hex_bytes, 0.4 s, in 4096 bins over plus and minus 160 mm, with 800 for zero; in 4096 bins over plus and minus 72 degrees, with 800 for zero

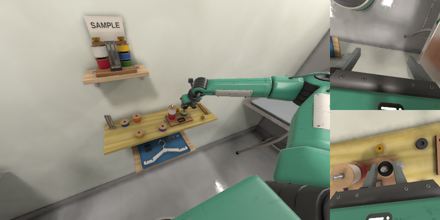R 131 423 579, -19 87 46, 93 1 36, 35. L -520 336 45, 0 100 0, -93 0 -36, 110. Base. Head -21 38. Camera 511, 0 62 78, 100 0 0

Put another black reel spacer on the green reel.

74080594C800800800B2E800800800800800800000800800800800800
